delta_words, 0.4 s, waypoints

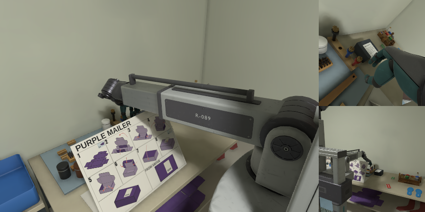R -159 525 887, 1 100 -1, 49 0 87, 35, tips 15 23 122, 24 73 123, 6 72 122, -9 31 78, -18 32 70. Base. Camera 675, -1 46 89, 100 2 0

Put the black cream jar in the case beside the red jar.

R right 7 up 8 near 11 tipaway 1 open 1t500500500r500500499l500500501 B490608496
